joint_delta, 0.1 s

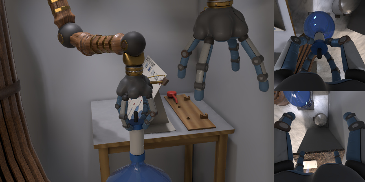R joints -29 63 60 51 -45 -92 5, 880 -114 385, 4 8 -100, 95 -31 1, 195, tips 0 -110 179, 109 0 179, 0 109 179, -109 0 179. L joints 9 13 -38 87 8 -97 -164, 587 37 157, 0 -1 -100, 97 -23 0, 57, tips 0 38 179, 39 1 179, 0 -39 179, -38 0 179. Torso joints 643. Base. Camera 946 -871 605, -34 88 -32, 94 35 -3

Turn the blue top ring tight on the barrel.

Ri500500500m500500500r500500500 L474499530496491497705510t500506499i505499500m500496500r496500500 B500500500
